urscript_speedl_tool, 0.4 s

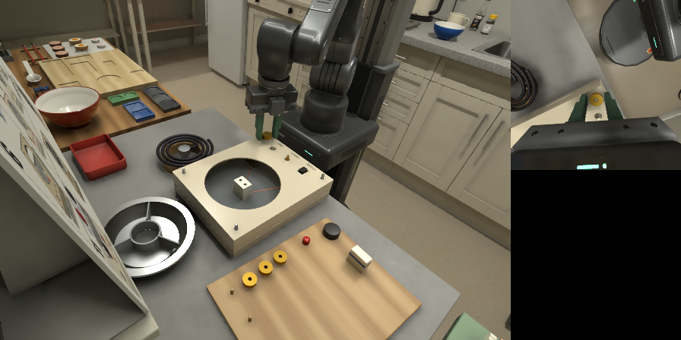R 60 413 628, 0 100 0, 96 0 30, 31. Base. Camera 1345, 5 65 76, 100 -8 0

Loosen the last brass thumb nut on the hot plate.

speedl(in_tool([0.000, 0.000, 0.000, 0.00, 0.00, 0.00]), a=5)
rq_move(255)
set_base([0.000, 0.000, 0.000])
